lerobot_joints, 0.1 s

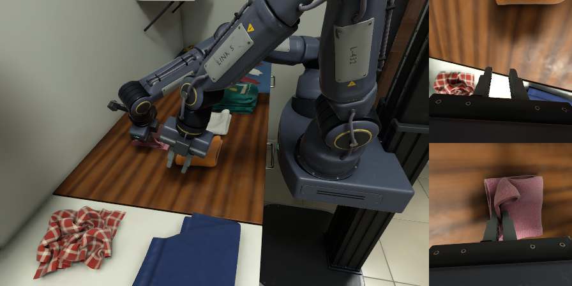R joints -28 88 21 34 -65 86 51, 608 73 839, 19 -41 -89, -4 -91 41, 6. L joints 9 16 3 124 -47 24 -59, 432 263 911, 34 0 -94, -94 0 -34, 28. Torso joints 503. Base. Camera 229 719 1349, 18 -78 -61, -98 -21 -3
{"right_j1.pos": -28.0, "right_j2.pos": 87.8, "right_j3.pos": 20.9, "right_j4.pos": 33.6, "right_j5.pos": -64.6, "right_j6.pos": 86.3, "right_j7.pos": 50.9, "right_grip.pos": 5, "left_j1.pos": 9.2, "left_j2.pos": 16.4, "left_j3.pos": 3.0, "left_j4.pos": 123.6, "left_j5.pos": -46.9, "left_j6.pos": 23.9, "left_j7.pos": -59.0, "left_grip.pos": 26, "t1.pos": 502.6, "forward.pos": 0.0, "left.pos": 0.0, "turn_left.pos": 0.0}

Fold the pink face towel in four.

{"right_j1.pos": -28.0, "right_j2.pos": 87.7, "right_j3.pos": 20.9, "right_j4.pos": 33.9, "right_j5.pos": -64.6, "right_j6.pos": 86.3, "right_j7.pos": 51.0, "right_grip.pos": 4, "left_j1.pos": 9.2, "left_j2.pos": 16.4, "left_j3.pos": 3.0, "left_j4.pos": 123.6, "left_j5.pos": -46.9, "left_j6.pos": 23.9, "left_j7.pos": -59.1, "left_grip.pos": 26, "t1.pos": 502.7, "forward.pos": -0.1, "left.pos": 0.0, "turn_left.pos": 0.0}
